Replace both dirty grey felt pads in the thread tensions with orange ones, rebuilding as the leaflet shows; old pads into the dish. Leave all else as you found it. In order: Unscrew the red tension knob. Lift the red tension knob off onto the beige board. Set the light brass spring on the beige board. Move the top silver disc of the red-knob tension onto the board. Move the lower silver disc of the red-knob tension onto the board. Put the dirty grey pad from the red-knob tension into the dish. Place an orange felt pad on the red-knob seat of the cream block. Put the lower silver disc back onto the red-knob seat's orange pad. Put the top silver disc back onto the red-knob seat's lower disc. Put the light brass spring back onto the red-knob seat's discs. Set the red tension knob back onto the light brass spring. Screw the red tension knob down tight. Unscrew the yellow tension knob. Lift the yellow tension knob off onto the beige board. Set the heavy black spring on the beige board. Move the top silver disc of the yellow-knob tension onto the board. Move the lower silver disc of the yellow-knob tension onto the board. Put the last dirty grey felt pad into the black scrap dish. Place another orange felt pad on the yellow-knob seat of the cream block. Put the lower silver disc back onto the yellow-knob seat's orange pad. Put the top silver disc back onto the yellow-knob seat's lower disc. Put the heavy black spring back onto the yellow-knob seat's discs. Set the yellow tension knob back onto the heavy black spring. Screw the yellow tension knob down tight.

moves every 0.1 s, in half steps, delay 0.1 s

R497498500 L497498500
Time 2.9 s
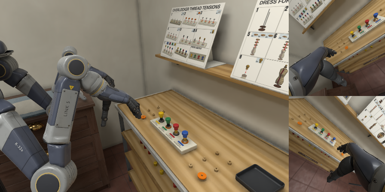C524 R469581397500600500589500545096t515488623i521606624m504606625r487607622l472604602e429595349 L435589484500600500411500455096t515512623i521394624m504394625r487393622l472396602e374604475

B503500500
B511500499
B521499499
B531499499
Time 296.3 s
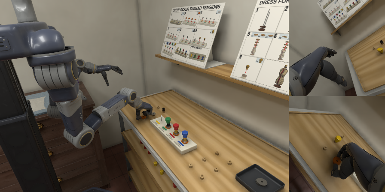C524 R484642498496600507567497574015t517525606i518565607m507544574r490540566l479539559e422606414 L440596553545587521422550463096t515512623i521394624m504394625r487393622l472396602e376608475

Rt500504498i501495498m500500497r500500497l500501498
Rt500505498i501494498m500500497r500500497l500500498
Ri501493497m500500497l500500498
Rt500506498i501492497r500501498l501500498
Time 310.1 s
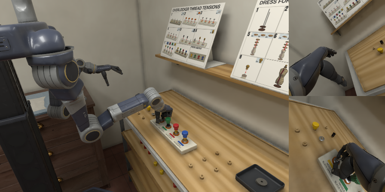C524 R510638479496600507557497582011t518529607i518563608m506545563r490543556l478541551e432604420 L440596553545587521422550463096t515512623i521394624m504394625r487393622l472396602e376608475

R498498499t500502499i501497499
Rt500499500i500501500
Rt500497500i500502500
Rt500496501i499504500
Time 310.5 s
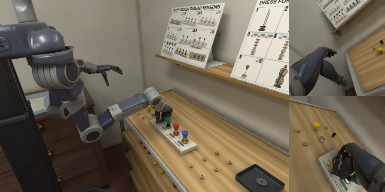C524 R510638479495600506556497583011t518528607i518564608m506545563r490543556l478541551e432604420 L440596553545587521422550463096t515512623i521394624m504394625r487393622l472396602e376608475

Rt499496500i499506500m500499503r500499502l500499501
Rm500499506r500499504l501497503
Rr500497505l500498505
R500498497m500500506r500499506
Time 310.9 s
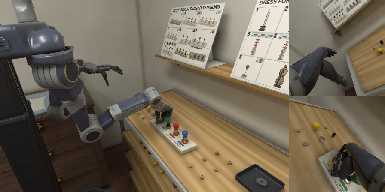C524 R510638479496600506556497583018t517524607i517570608m506544568r490541560l479539554e432604420 L440596553545587521422550463096t515512623i521394624m504394625r487393622l472396602e376608475

R500494497m500500506l500500502
R498488499r500501503l501500502
R498482499r500500502
R498476499r500500502
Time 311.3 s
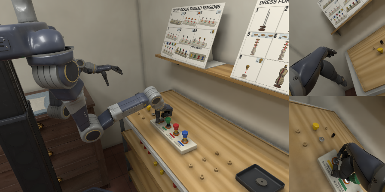C524 R510636479496600506556497583018t517524607i517570608m506544573r490541564l479539557e432604420 L440596553545587521422550463096t515512623i521394624m504394625r487393622l472396602e376608475

R500468497l500500502
R500462497r500500501
R498460499r500500501e505490522
R491468516502502501500
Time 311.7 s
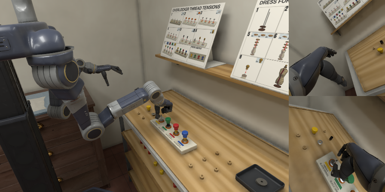C524 R510629478496600506556497583018t517524607i517570608m506544574r490540566l479539559e433603422 L440596553545587521422550463096t515512623i521394624m504394625r487393622l472396602e376608475

R485478539500504500500
R478498560500506500500
R473522572500510500500
R470536575500510500500
